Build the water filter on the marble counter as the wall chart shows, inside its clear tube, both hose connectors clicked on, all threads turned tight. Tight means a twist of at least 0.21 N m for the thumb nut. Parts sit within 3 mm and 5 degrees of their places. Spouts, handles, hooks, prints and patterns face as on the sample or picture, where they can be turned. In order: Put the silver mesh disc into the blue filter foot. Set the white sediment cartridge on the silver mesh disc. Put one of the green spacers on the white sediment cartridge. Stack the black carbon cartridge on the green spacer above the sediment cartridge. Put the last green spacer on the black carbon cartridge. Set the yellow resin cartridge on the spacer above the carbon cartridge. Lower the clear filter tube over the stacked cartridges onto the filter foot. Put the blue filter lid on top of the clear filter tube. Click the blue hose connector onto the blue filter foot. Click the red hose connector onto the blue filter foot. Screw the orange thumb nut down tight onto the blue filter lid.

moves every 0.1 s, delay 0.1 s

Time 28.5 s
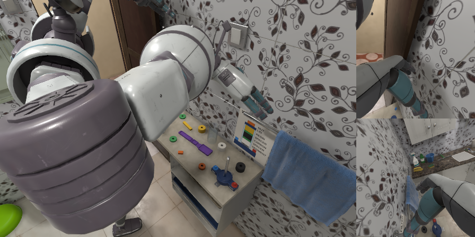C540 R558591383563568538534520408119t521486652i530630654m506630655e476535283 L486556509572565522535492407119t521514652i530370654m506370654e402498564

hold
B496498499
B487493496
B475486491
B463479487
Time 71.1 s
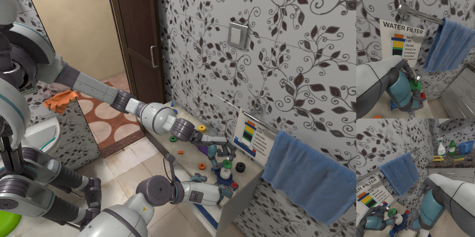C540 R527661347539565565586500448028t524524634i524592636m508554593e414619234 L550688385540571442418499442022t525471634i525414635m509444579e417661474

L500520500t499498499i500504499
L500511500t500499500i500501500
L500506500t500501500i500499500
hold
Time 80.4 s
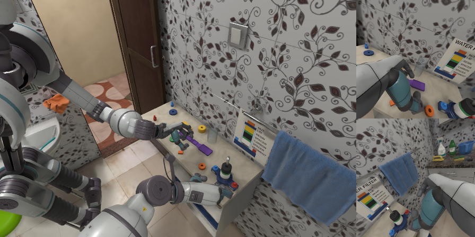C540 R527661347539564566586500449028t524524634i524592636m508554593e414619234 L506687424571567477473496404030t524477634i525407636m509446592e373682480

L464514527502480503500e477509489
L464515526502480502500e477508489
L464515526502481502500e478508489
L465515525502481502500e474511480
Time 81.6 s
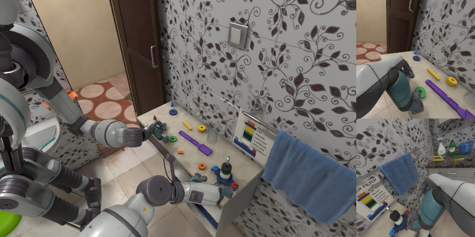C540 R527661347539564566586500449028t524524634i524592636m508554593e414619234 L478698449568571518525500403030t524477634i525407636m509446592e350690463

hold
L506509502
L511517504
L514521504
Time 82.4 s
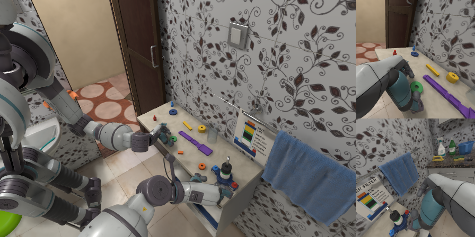C540 R527661347539564566586500448028t524524634i524592636m508554593e414619234 L486710451568571519526500403025t524474634i525410635m509446592e354690462

Lt500497500i501505500
Lt500497500i501505500
Lt500500499i500501499
Lt500498498i500503498m500500498
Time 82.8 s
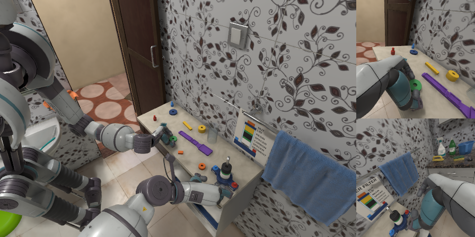C540 R527661347539564566586500449028t524524634i524592636m508554593e414619234 L487711451568571518526500403021t524471634i525414636m509446592e354690462

Lm500500497
L501498499500501500500t501496499i501504499m500500496
L502489498500502500500t501496499i501505499m500500496
L506479495500503500500t500497499m500500496e507499504
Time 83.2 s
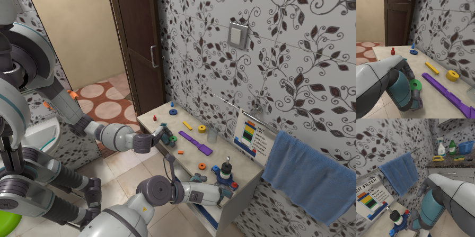C540 R527661347539564566586500449028t524524634i524592636m508554593e414619234 L487710451568571518525500403021t524471633i525413635m509446589e354690462

L516474485500508500500m500500496e515497506
L526474475500514500500i500504499m500500496e520496506
L532474470500517500500m500500496e524496506
L533476469499518500500t500496499i501505499m500500496e525495507
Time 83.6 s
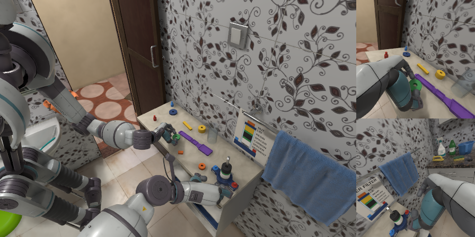C540 R527661347539564566586500448028t524524634i524592636m508554593e414619234 L495699442570571508510501401021t524471633i525413635m509446584e363688464

L534476468499519500500t500495498i501506498e526494507
L534476468500520500500t500494498i501507498m500499497e528492507
L534477467500520500500t500493498i501508497e529491507
L535476468499519499500t500492498i501509497m500499498e531490507
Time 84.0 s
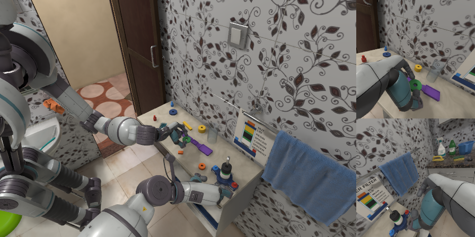C540 R527661347539564565586500448028t524524634i524592636m508554593e414619234 L509689427569571488482501402021t524471634i525414635m509445580e376685466

L536476468499519499500m500499499e532488506
L535477468499520500500t500492497e533487506
L535476468499520500500e535485506
L535477467499519500500e536483505
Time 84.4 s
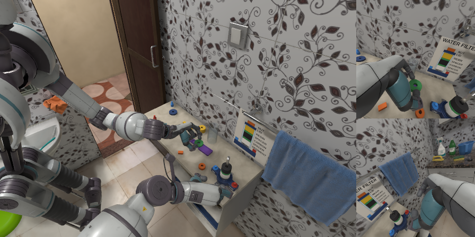C540 R527661347539565565586500448028t524524634i524592636m508554593e414619234 L524679412563571469456500410022t524471634i525414635m509444578e391679467

L537476467500519499500e537481503
L537476468500519499500e537479503
L536478468499519500500e538477502
L536480468499519500500e537476501
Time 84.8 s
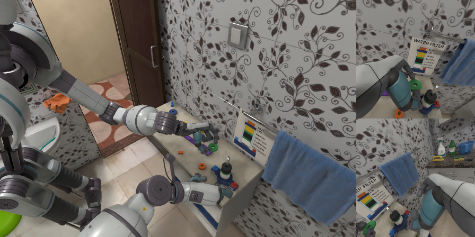C540 R527661347539564565586500448028t524524634i524592636m508554593e414619234 L540667394550571451430500429022t524471634i525414636m509444578e407670467

L530489473499516500500e529480499
L522499480499512500500e519486499
L512503489
L504503497
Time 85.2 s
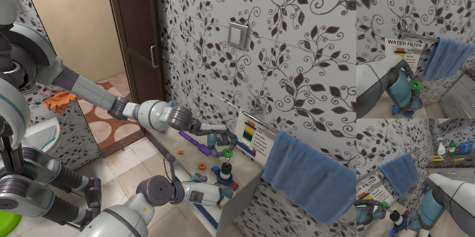C540 R527661347539565565586500448028t524524634i524592636m508554593e414619234 L549665384541571443419500442022t524471634i525414636m509444578e417664466

Lt500493497i501508497
Lt500496498i501505498
Lt500497499
L500501500500501500500m500500501
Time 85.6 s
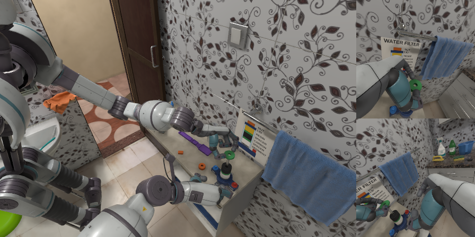C540 R527661347539564566586500448028t524524634i524592636m508554593e414619234 L550665384541571442419500442022t524471634i525414636m509444578e417664466

L500501500
L500500500500500500500i501504499
L500501500
L500505500501500499500
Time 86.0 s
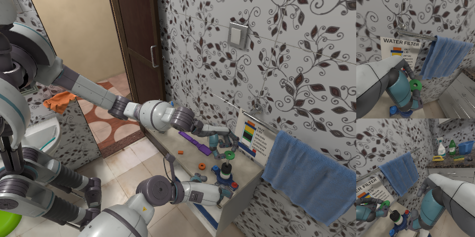C540 R527661347539564566586500449028t524524634i524592636m508554593e414619234 L550666384541571442418500442022t524471634i526414636m509444579e416664466

L500510501502500499500
L500515501502500499500
L500518501
L500526500e493506499
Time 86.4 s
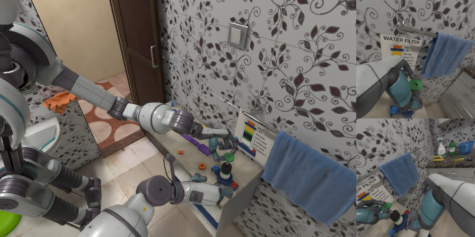C540 R527661347539564566586500449028t524524634i524592636m508554593e414619234 L550672385541572444418502442022t524471634i526414636m509444579e414666466

L500531500e492507499
L500529500e492507498
L500519500t500497499i500503499
L500510500t500499500i500501500
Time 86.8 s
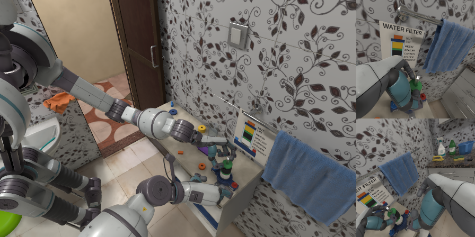C540 R527661347539564566586500449028t524524634i524592636m508554593e414619234 L550684385542571444418502442022t524471634i525414636m509444579e411668465

L500505500t500501500i500499500
hold
L500501500t500502500i500498500
Li500498500
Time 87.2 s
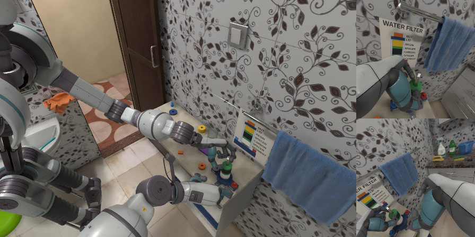C540 R527661347539564566586500449028t524524634i524592636m508554593e414619234 L550684385542571444418502442024t524472634i526413636m509444579e411669465

Lt500503500i500496500m500500501
Lt500503500i499496500m500501506
Lm500502509
L499499501m500502509
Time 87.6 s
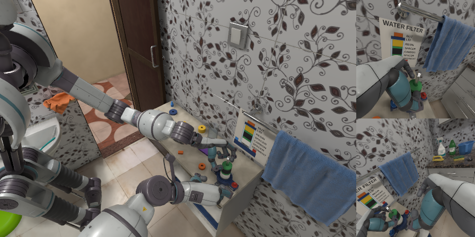C540 R527661347539564566586500449028t524524634i524592636m508554593e414619234 L550684385542571444418502442028t524476634i525408636m509446586e411669465

L496491505m500500507
L493482509m500499505
L490474513i500500499e498495515
L488473517500499500500t499502503i499497503e497495518
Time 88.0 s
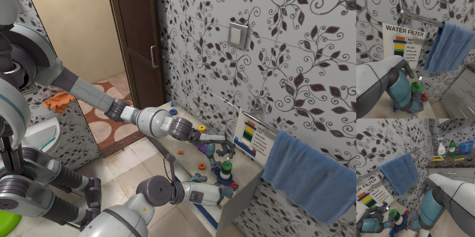C540 R527661347539564566586500449028t524524634i524592636m508554593e414619234 L547678388542571444418503442029t524476634i525408635m509445592e410668469

L486477526500495500500e491500518
L483485534499491500500t499502503e484505516
L482492542499488500500e478509514
L482497547499485499500e474510511
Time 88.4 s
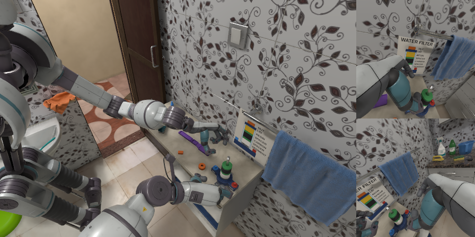C540 R527661347539564566586500449028t524524634i524592636m508554593e414619234 L541670403549571449426502433033t523478637i524405639m509445593e404669476

L481503548499483499500e473512508
L482505548500483499500e474511506
L482511548500483500500e474511504
L482513547499482499500e474510503
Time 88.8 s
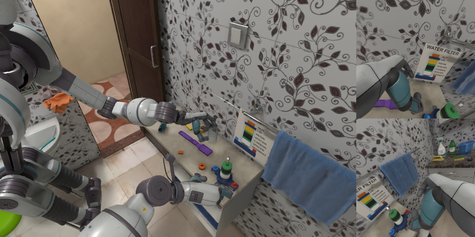C540 R527661347539564566586500449028t524524634i524592636m508554593e414619234 L534672425561569461445502417033t523479637i524405639m509445593e392674480

L482517546499482499500e475510501
L483520545500483499500e476510499
L484523544500483499500e478509497
L485526543500482499500e479509496
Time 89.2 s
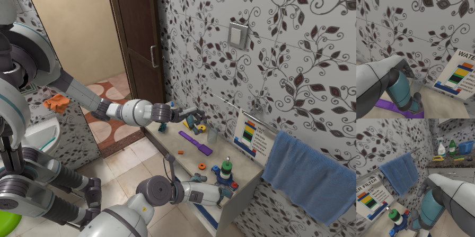C540 R527661347539564566586500449028t524524634i524592636m508554593e414619234 L526681448571568479471501404033t523479637i524405639m509445593e381678481

L485528541500482500500e481508494
L485528540499483500500e483507494
L488524535499485499500e487506494
L490521528500488500500e491505495
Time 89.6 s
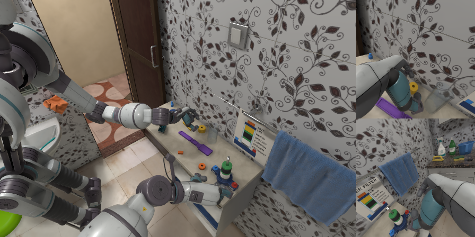C540 R527661347539564566586500449028t524524634i524592636m508554593e414619234 L521691463574567493491499400033t523479637i524405639m509445593e374681479

L494512516501493500500
L497506507501497500500
hold
L500500500500499500500
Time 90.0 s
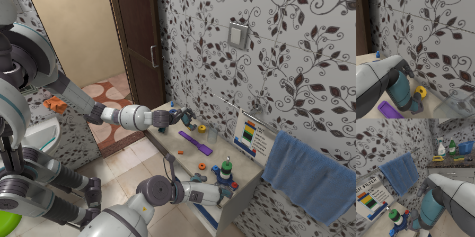C540 R527661347539564566586500449028t524524634i524592636m508554593e414619234 L520695468574567498497500400033t523479637i524405639m509445593e372682479

hold
hold
L507508500
L513516500
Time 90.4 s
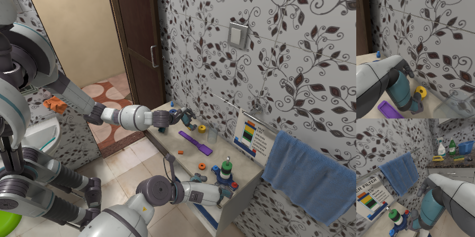C540 R527661347539564566586500449028t524524634i524592636m508554593e414619234 L521696468574567499498500400033t523479637i524405639m509445593e373682478

L516521501
L516520500t501498496i501502497e511498496
L515518500t501495496i501505497
L512514501i501505497
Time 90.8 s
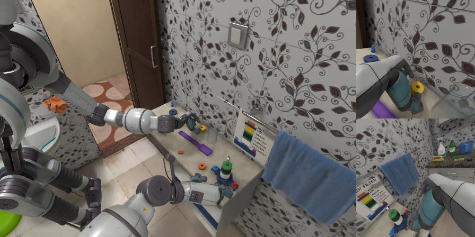C540 R527661347539564565586500448028t524524634i524592636m508554593e414619234 L529705468574567499498500400028t524475634i525408636m509445593e378682475

L506509500t500496499i500504499
Li501504500
Li501505500
Lt500497500i501505500
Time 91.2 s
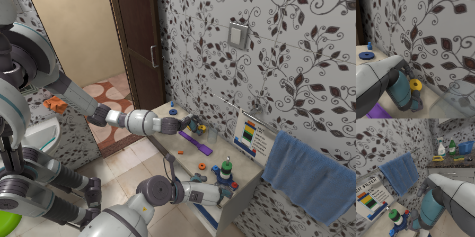C540 R527661347539564566586500449028t524524634i524592636m508554593e414619234 L530706468574567499498500400024t524473634i525413636m509445593e379682474

Lt500500499i500501499
Lt500496499i500503499m500501499
L500498500t501493498i501506497m500501496
L499490498500501500500t501491498i501508497
L499479496500502500500m500500496
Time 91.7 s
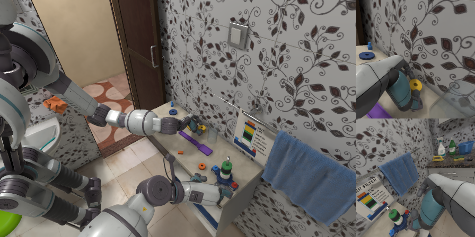C540 R527661347539564566586500449028t524524634i524592636m508554593e414619234 L530706468574567499498500400021t524472633i525414635m509446590e379682474

L497468489500505500500t501490497i502509497m500500496e500497508
L495461481500508500500t500492498i501508498m500500496e500496512
L493459475500511500500t500491497i501509497m500500496e499496512
L493460471500512500500m500500496e500496511
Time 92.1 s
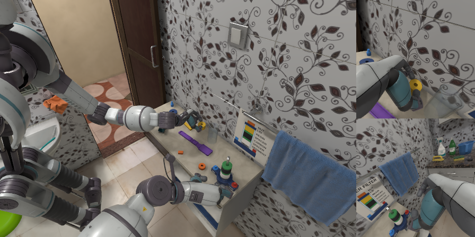C540 R527661347539564566586500449028t524524634i524592636m508554593e414619234 L527689460574567490487500401021t524471634i525414635m509446585e378680478

L494459470500512500500m500500496e503495510
L494459470500513500500m500500496e506494510
L497462468500514500500e509494509
L500465465499514500500m500499498e513493506
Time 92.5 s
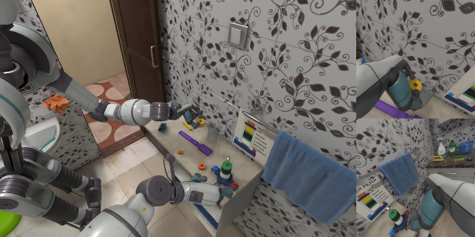C540 R527661347539564566586500449028t524524634i524592636m508554593e414619234 L524672446571567477468501405021t524471634i525414635m509446580e381678482

L505469461499514500500e519492502
L510473458500515500500e522492498
L516481456500515500500e525492495
L520486456499515500500e527491493
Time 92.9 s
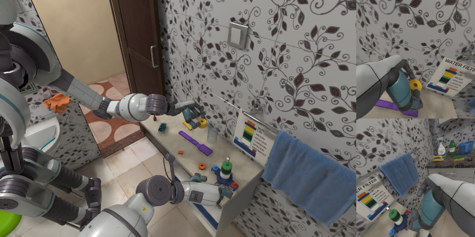C540 R527661347539564566586500448028t524524634i524592636m508554593e414619234 L526661429565567464451501413021t524471634i525414635m509445579e390675481

L523493456499514500500e527491490
L526497456500513500500e528491487
L527498457500513500500e528490486
L527500457499513500500e528489486
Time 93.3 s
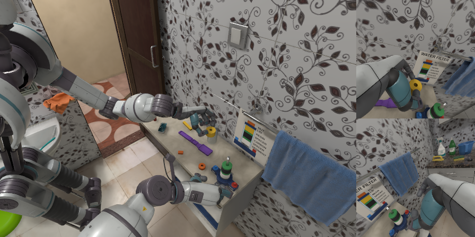C540 R527661347539565565586500448028t524524634i524592636m508554593e414619234 L536658409556567452434500425021t524471634i525414635m509445579e403671475

L528501457499512500500e528488485
L527502459500512500500e527487485
L523504465500511499500e522489486
L518508473499508499500e515493489
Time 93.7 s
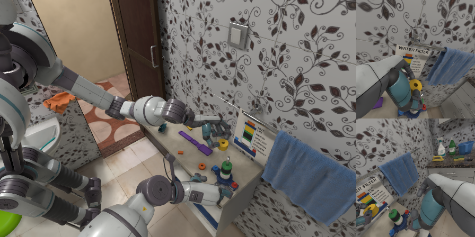C540 R527661347539565565586500448028t524524634i524592636m508554593e414619234 L546658390546568442422500438021t524471634i525414635m509445579e414665468

L510508486499504500500
L504505496
Lt501492497i501508498m500499499
Lt501495498i501505499
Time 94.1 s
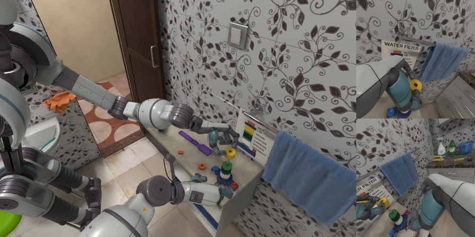C540 R527661347539564566586500448028t524524634i524592636m508554593e414619234 L550661384543567439418500442021t524471634i525414635m509445579e416665467

Lt501496498i501504499
Lt500496498
L500501500
L499504501497500500500m500500501
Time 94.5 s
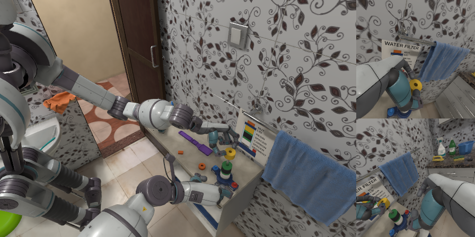C540 R527661347539564566586500449028t524524634i524592636m508554593e414619234 L550661384543567439418500442022t524471634i526414636m509444578e416665467

L499508502495500500500
L500513502
L500516500499500500500
L500522499
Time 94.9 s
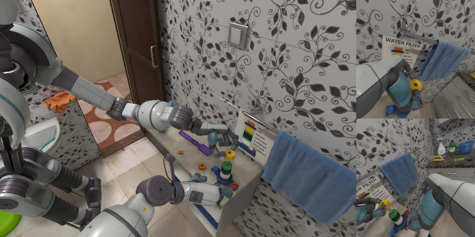C540 R527661347539564566586500449028t524524634i524592636m508554593e414619234 L549665385543564436418497442022t524471633i526414636m509444579e412667466

L500527500e492506499
L500523500
L500516500t500497499i500504499
L500510500t500499500i500501500
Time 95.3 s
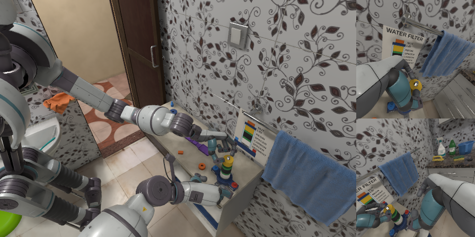C540 R527661347539564566586500449028t524524634i524592636m508554593e414619234 L549675385543564436418497442022t524471633i526414636m509444579e410669465

L500506500t500501500i500499500
hold
L500501500t500501500i500499500
Lt500502500i500498500
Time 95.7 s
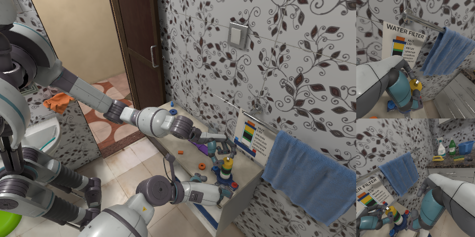C540 R527661347539564566586500449028t524524634i524592636m508554593e414619234 L549677385543564436418497442023t524472634i525413636m509444579e409670465

Lt500504500i500496500
Lt500505500i499495500
Lt500502500m500501506
L499498501m500502509
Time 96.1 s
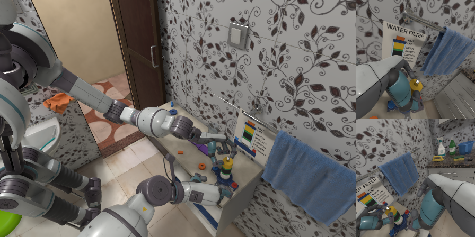C540 R527661347539564566586500449028t524524634i524592636m508554593e414619234 L549677385543564436418497442030t524476634i525408636m509444579e409670465

L497492504i500500499m500502509
L495484508m500500507
L491474513m500500505e500495516
L488466517e500492521
